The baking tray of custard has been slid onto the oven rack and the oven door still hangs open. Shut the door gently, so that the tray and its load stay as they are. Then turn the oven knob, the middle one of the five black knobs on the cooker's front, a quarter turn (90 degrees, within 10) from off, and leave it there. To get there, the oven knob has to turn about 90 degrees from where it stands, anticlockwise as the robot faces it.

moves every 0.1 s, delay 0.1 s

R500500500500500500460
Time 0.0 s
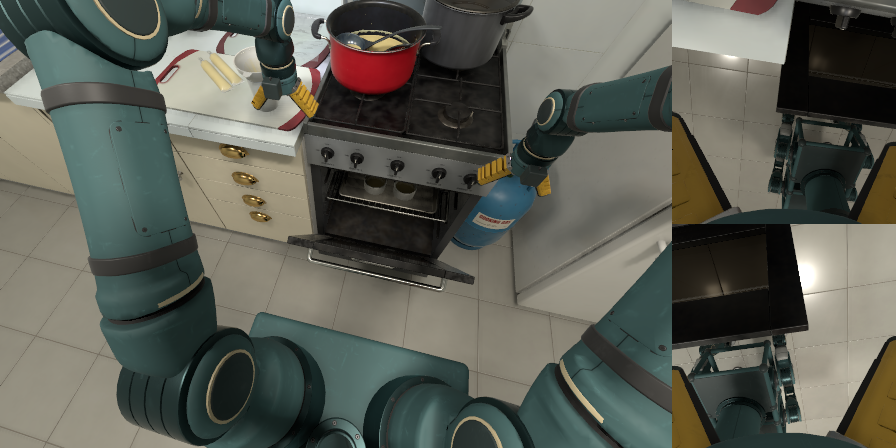C559 R596638354500600500597500476087e586537289 L472622395500600500597500476087e448538322

R495506496501500500460
R488516489502500500460
R481527483503500499500
R475535479504500499466
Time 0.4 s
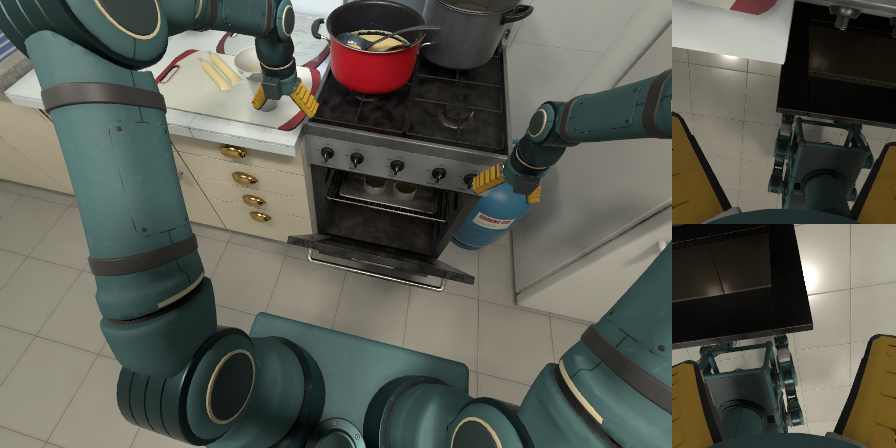C559 R591645349501600503597500476057e584536289 L472622395500600500597500476087e448538322

R472538477505500499500
R472540475506500498500
R471541476506500498500
R471541478506500499500
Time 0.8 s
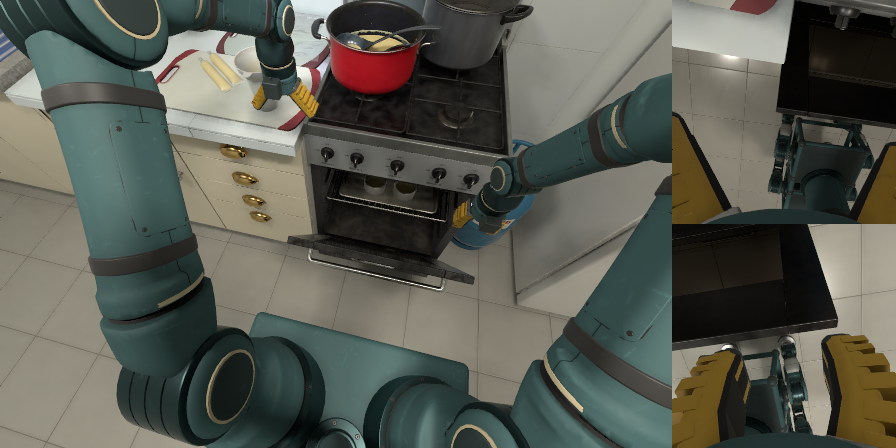C559 R579663339503599511597500476047e575539297 L472622395500600500597500476087e448538322

R472542479506500499500
R473541480506500499500
R472542481507500498500
R473544482507500498500
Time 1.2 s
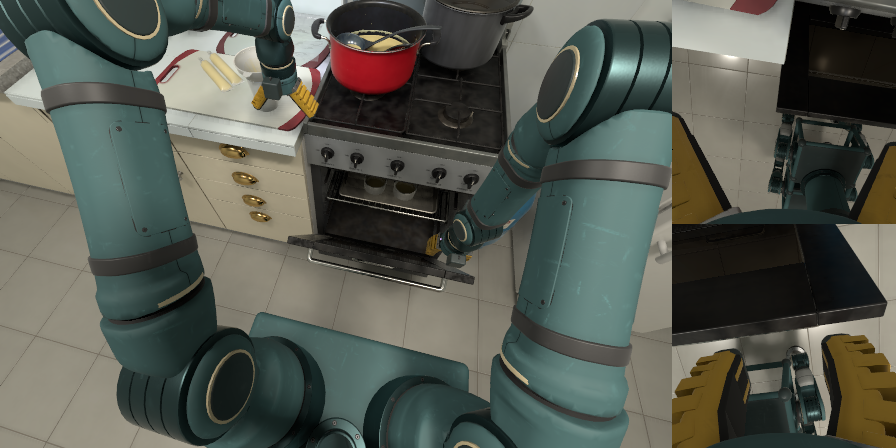C559 R568679331504598519597500476047e560546308 L472622395500600500597500476087e448538322

R473545483507500498500
R474545485508500498500
R475546487509500498500
R476547489509500498500
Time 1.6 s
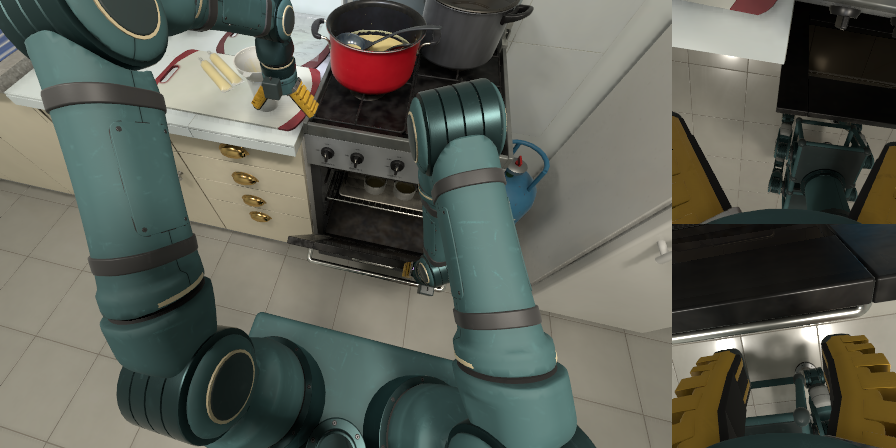C559 R555702323508595531597500476047e530575323 L472622395500600500597500476087e448538322

R477548494510500498500e459564503
R478549498510500497500e461564496
R481548501510499497500e468561492 Le500501499
R486542506510499498500e477552490
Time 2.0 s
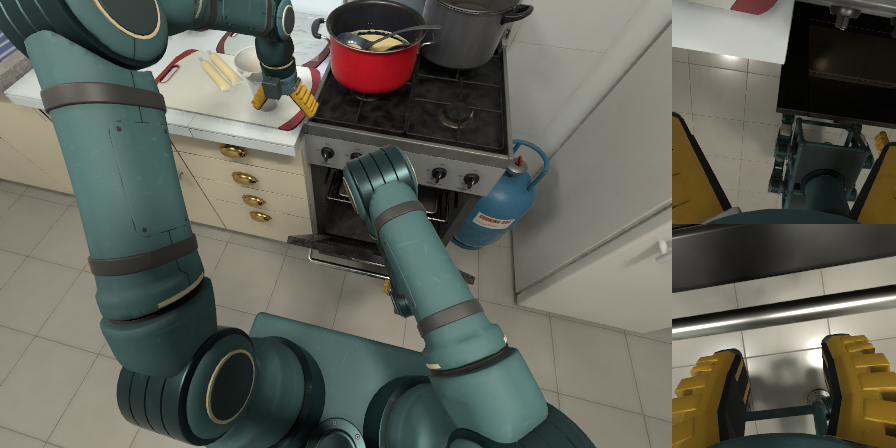C559 R546721322511589543597500476047e517596323 L472621395500600500597500476087e448537322

R490533509509500498500e486540491
R494525509507500498500e492529493
R497515507504500499500e496519495
R499505504502500500500
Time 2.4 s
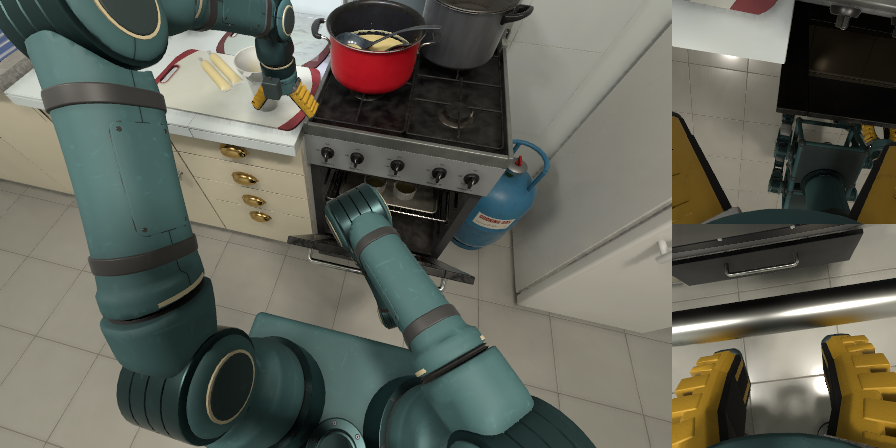C559 R543735325513583554597500477047e510615319 L472622395500600500597500476087e448538322

R500500501
hold
hold
R501498503
R502495508
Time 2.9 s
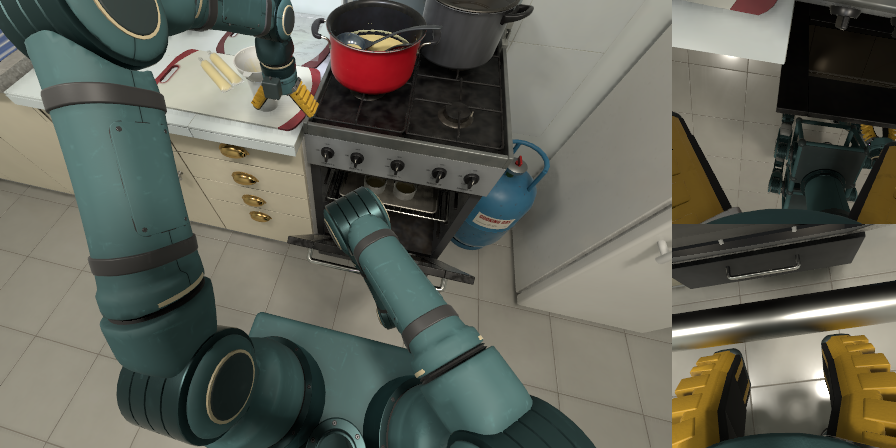C559 R543735326513583555597500477047e510616318 L472622395500600500597500476087e448538322

R503492513
R504489516501500500500
R505486520503500499500
R507482527504500499500
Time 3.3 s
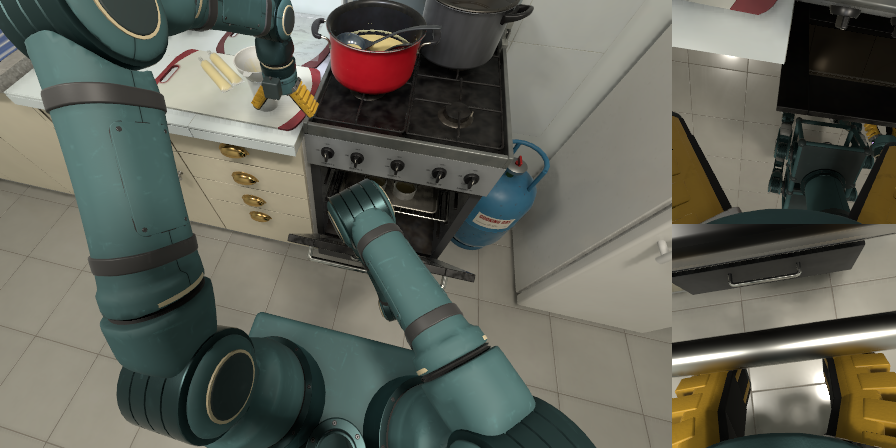C559 R544731331513582555597500476047e511613320 L472622395500600500597500476087e448538322

R508481532505500499500
R509479537506500499500e504483503
R509481539505500499500e503485502
R510482541505500499500e506486503
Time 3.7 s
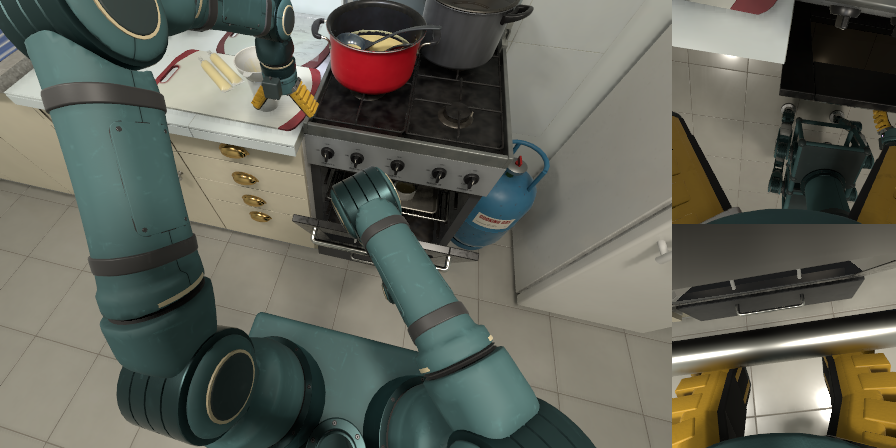C559 R548723345515578561597500476047e513605321 L472622395500600500597500476087e448538322

R510483541506500499500e509487504
R510484542506500498500e509491504
R509487539505500498500e508494504
R508488537505500499500e507497503
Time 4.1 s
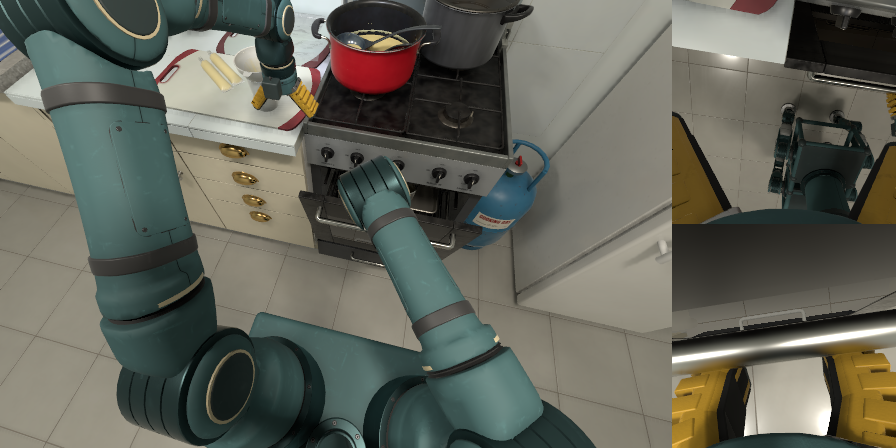C559 R551717360517573567597500476047e515602322 L472622395500600500597500476087e448538322

R507491532504499499500e508499503
R506493527504499499500e507500503
R505494522503500500500e505501502
R504495519502500500500
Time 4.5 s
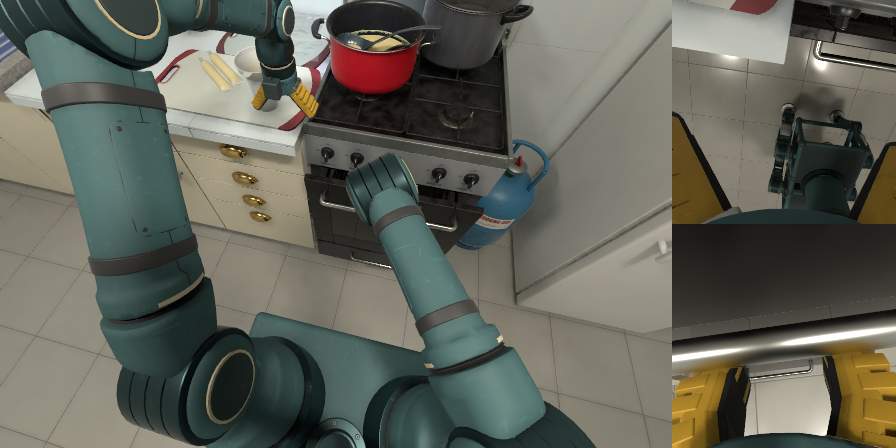C559 R554714372517568571597500476047e519601323 L472622395500600500597500476087e448538322

R504496517502500499500
R504497514502500499500
R502499508
R501500504501500500500
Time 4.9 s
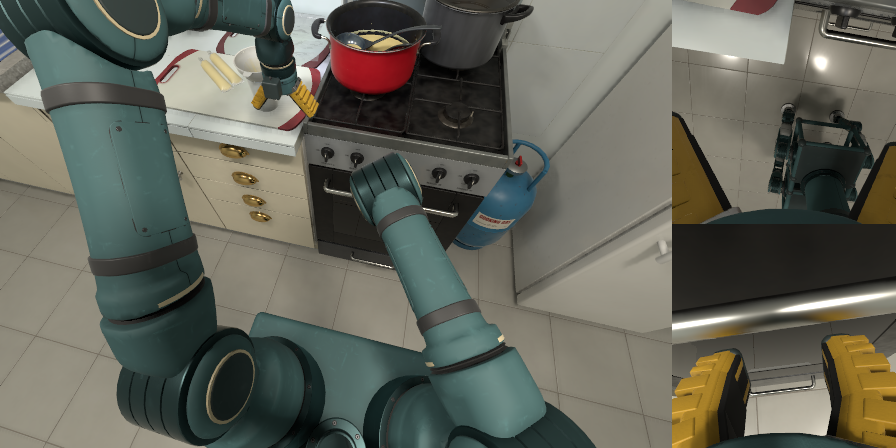C559 R556712379518566573597500476047e520602324 L472622395500600500597500476087e448538322

hold
hold
R499499498501500500500
R497494493505500499500
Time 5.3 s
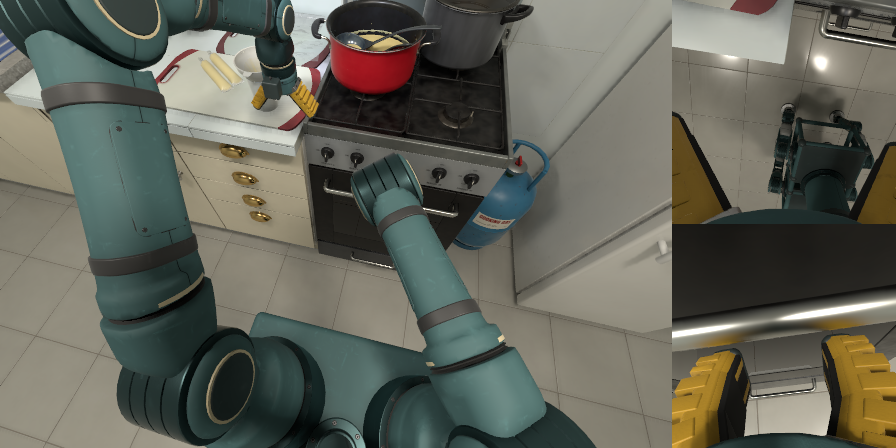C559 R556712380518565574597500476047e520602324 L472622395500600500597500476087e448538322

R494488488510500498500
R489477489514500496500
R486468493516500496500
R484462500518500496500e471494487
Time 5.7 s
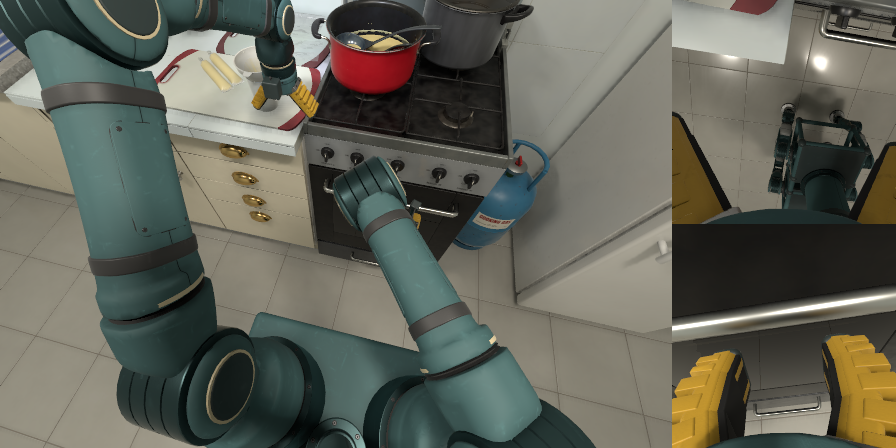C559 R552704376520552583597500476047e514602322 L472622395500600500597500476087e448538322

R482459506519500495500
R483458511518500495500
R485457516518500496500
R488461519518500496500
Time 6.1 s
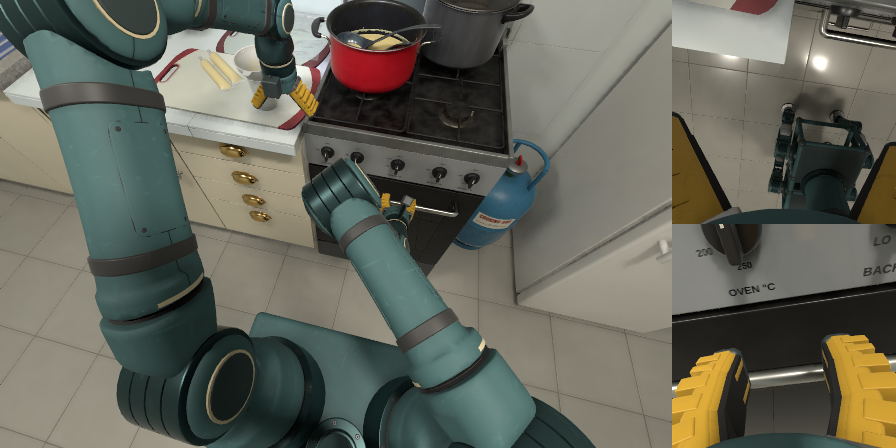C559 R545684379523524594597500477047e501596315 L472621395500600500597500476087e448537322

R490466520518500495500
R495477516515500496500
R499487511511500498500
R501494506506500499500
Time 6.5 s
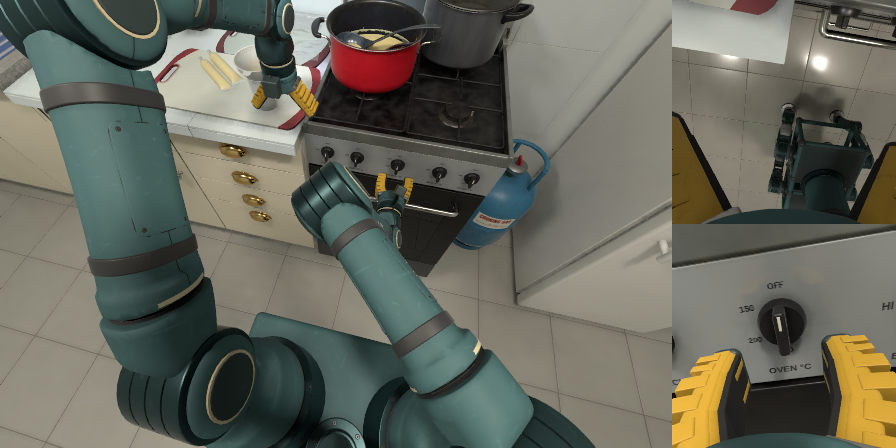C559 R542673386523502597597500477047e499598314 L472621395500600500597500476087e448537322

hold
hold
R502501509500500500484
R504502518500500500474e506507504
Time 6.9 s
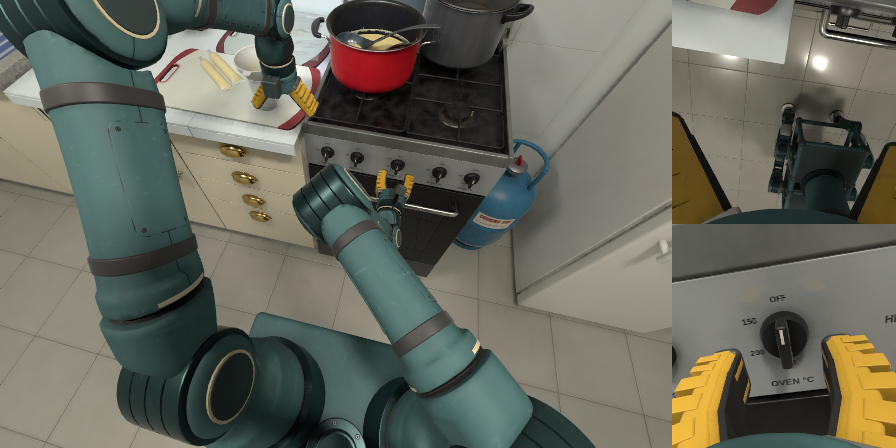C559 R542673387523500597597500477047e500598314 L472621395500600500597500476087e448537322

R505501517
R503500512
R501500506
hold
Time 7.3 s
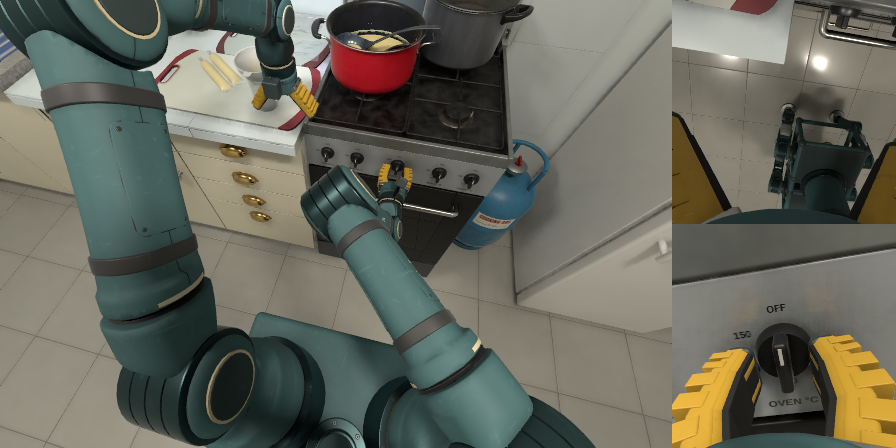C559 R544674394523500597597500477024e502601316 L472622395500600500597500476087e448538322

hold
R500500500500500500477
hold
hold
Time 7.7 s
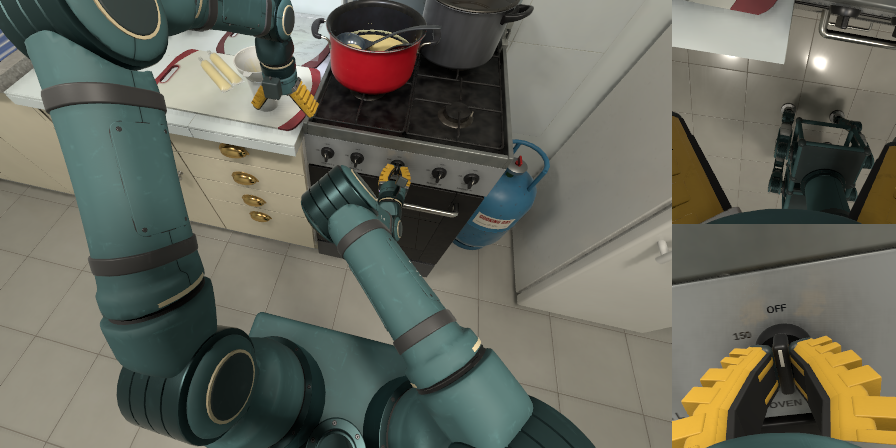C559 R544674394523500597597500477008e502601316 L472622395500600500597500476087e448538322

hold
R501500501498500492500
R501500502495500479500
R500500502492500466500
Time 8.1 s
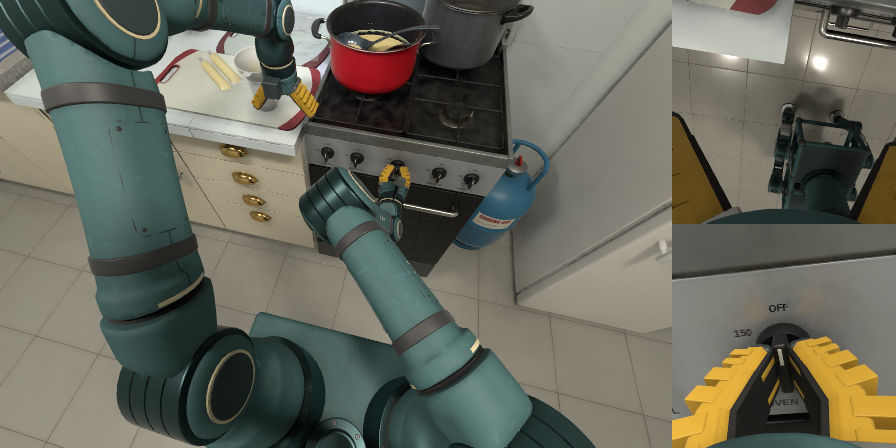C559 R544674394523500597597490477007e501601316 L472622395500600500597500476087e448538322

R500500501490500456500
R500500501488500451500e490510493
R500500501488500450500e495504496
R501500502489500451500e499503499
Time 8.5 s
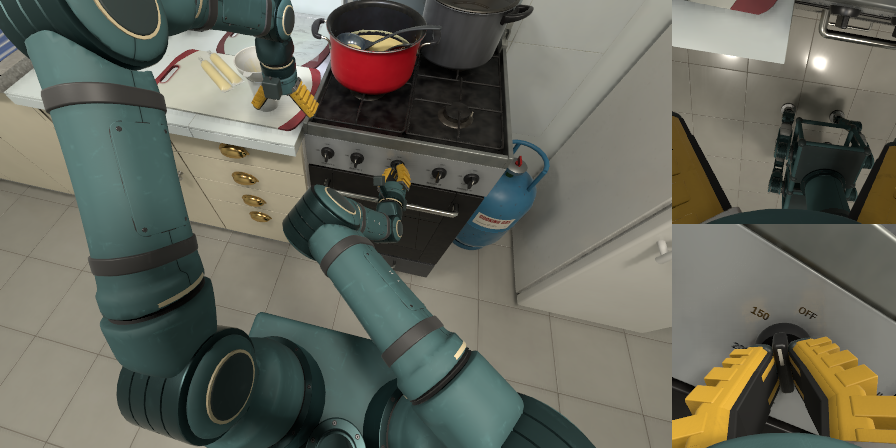C559 R544674394523500597562423485007e494607311 L472622395500600500597500476087e448538322

R500500502489500453500e499501499
R500500502491500460500e500500500
R500500501493500469500e503497502
R500500501495500480500
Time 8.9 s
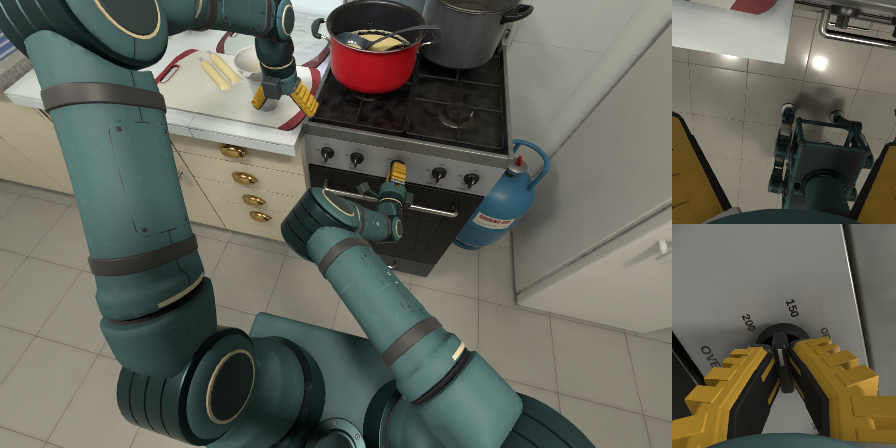C559 R544674394523500597507400498007e495607311 L472622395500600500597500476087e448538322

hold
hold
hold
R500500502500500500524
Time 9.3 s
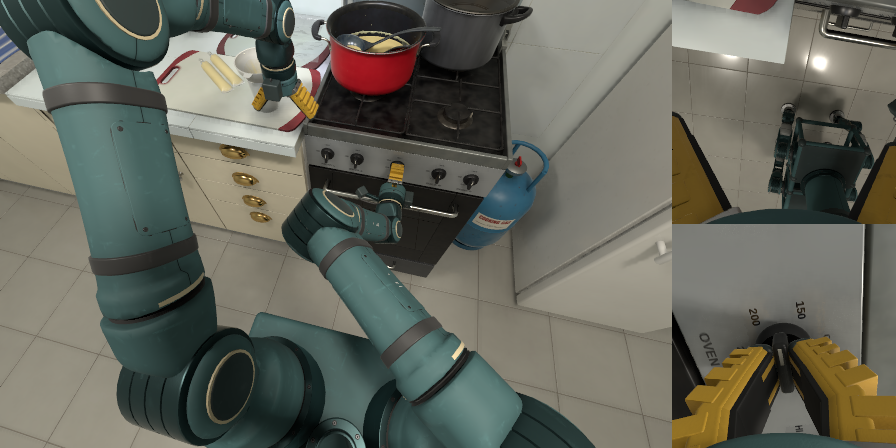C559 R544675394523500597500400500007e494608311 L472623395500600500597500476087e448538323

hold
hold
hold
R501500500
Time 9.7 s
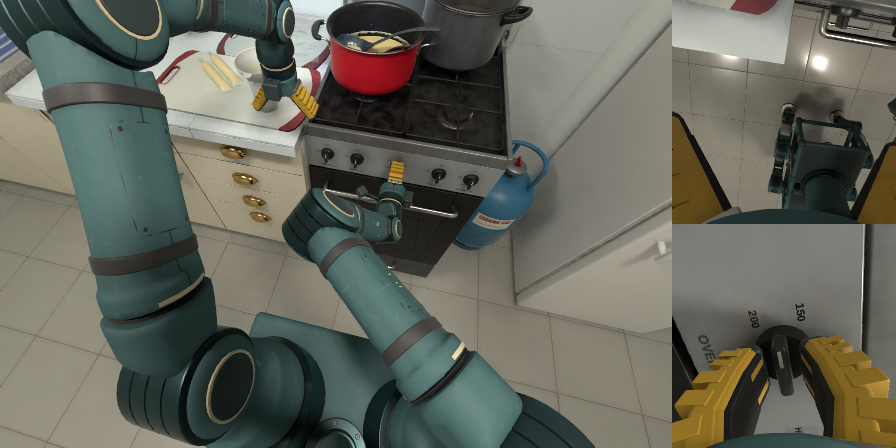C559 R544675394523500597500400500032e495608311 L472623395500600500597500476087e448538322

hold
R500500498500500500540
R497500490500500500540
R494500479500500500537
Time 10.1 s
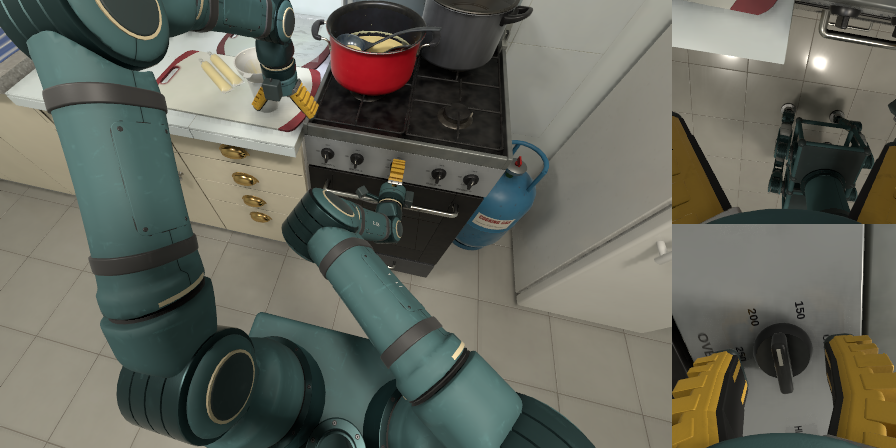C560 R543675392524500597500400500072e494608310 L472623395500600500597500476087e448538322

R491500467
R491500461
R491500462
R493500470
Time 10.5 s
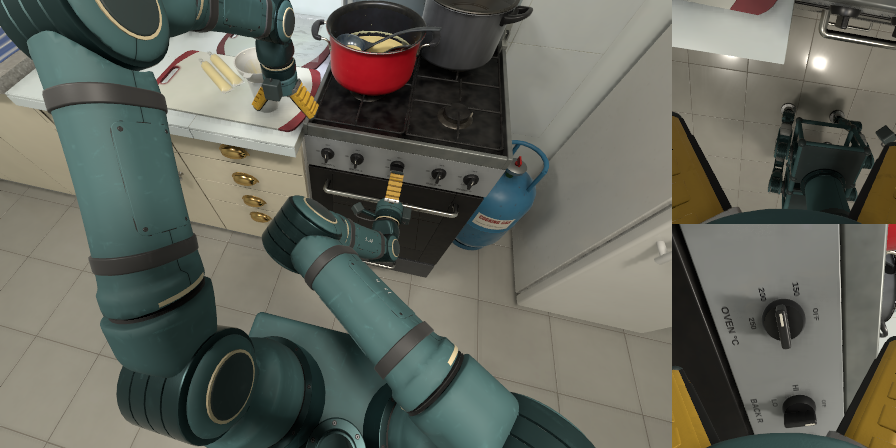C559 R540674377523500597500400500087e486605304 L472622395500600500597500476087e448538323

R496500483
hold
R500500500
hold
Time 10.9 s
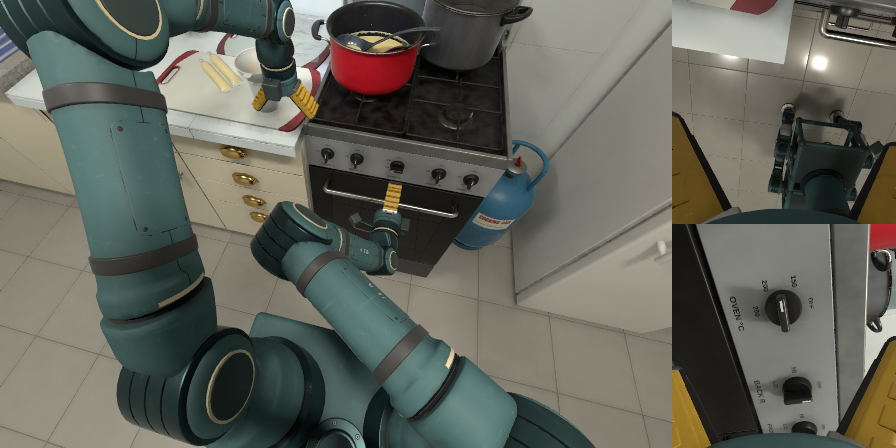C559 R539674372523500597500400500087e484605303 L472623395500600500597500476087e448538322

hold
hold
hold
hold
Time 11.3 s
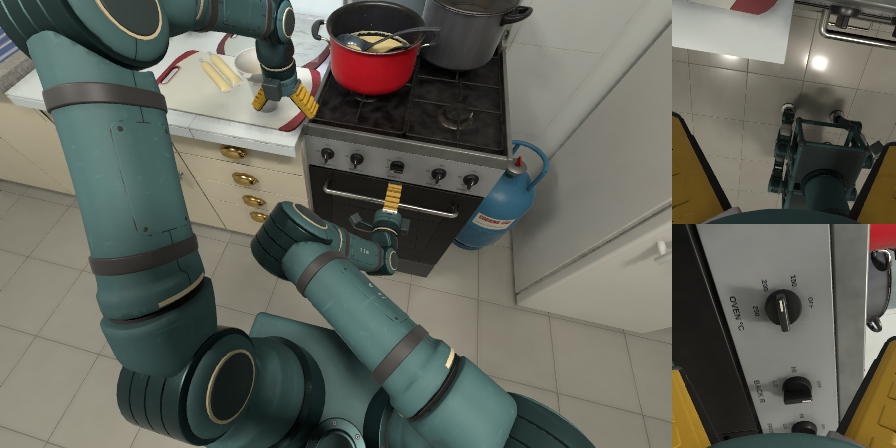C559 R539674372523500597500400500087e484605303 L472623395500600500597500476087e448538322

hold
hold
hold
hold
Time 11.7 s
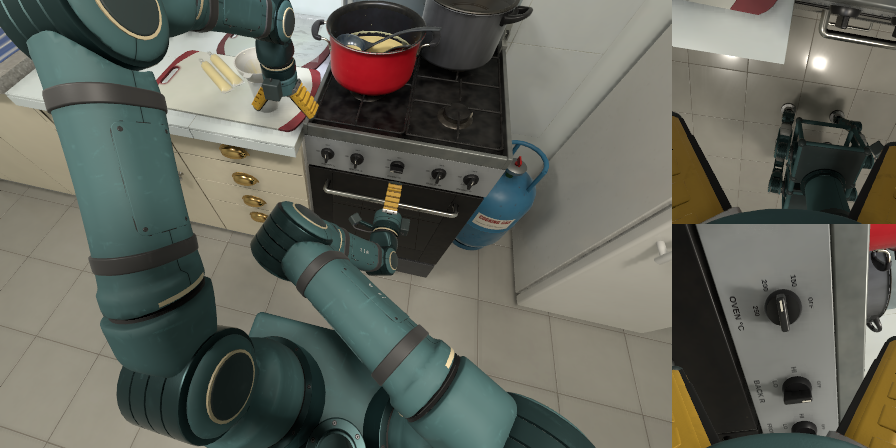C559 R539674372523500597500400500087e484605303 L472622395500600500597500476087e448538323

done
